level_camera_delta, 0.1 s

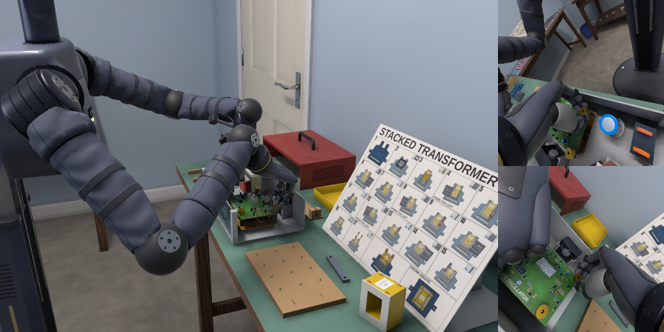R 59 505 1010, 0 100 0, 81 0 59, 8, tips 12 34 123, 23 58 125, 5 56 123, -10 41 57, -22 41 51. L -60 504 1101, 0 100 0, 41 0 91, 8, tips 15 -34 124, 24 -59 125, 6 -57 125, -10 -41 57, -22 -41 51. Base. Camera 1397, -1 37 93, 100 2 0

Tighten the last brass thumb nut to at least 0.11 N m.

R499499503500500500492t506514495i499492497m500497499r499500500l500500500 L499499501501500500492t500495499i499504499m500503499r500499499l500499499 B500500500
